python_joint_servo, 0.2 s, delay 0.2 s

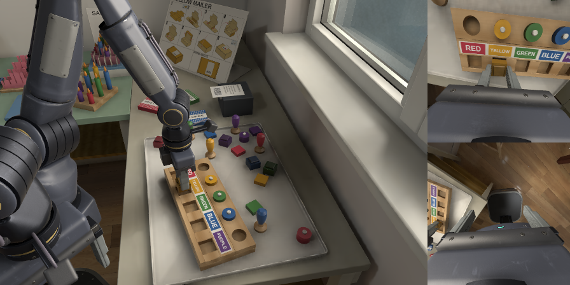R joints -58 35 -19 92 -4 68 43, 374 56 251, 0 0 -100, 0 -100 0, 110. L joints 21 11 -34 130 -13 25 19, 222 425 71, 0 0 -100, 87 -49 0, 32. Torso joints 484. Base. Camera 680 20 688, -50 59 -63, 77 64 -2
right.servo_j([-1.016, 0.608, -0.336, 1.610, -0.078, 1.186, 0.753])
right.gripper.move(0.110)
left.servo_j([0.361, 0.199, -0.588, 2.272, -0.235, 0.431, 0.339])
left.gripper.move(0.032)
torso.move(0.484)
base.move(0.000, 0.000, 0.000)

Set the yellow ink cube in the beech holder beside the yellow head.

left.servo_j([0.375, 0.217, -0.578, 2.272, -0.223, 0.413, 0.321])
left.gripper.move(0.026)
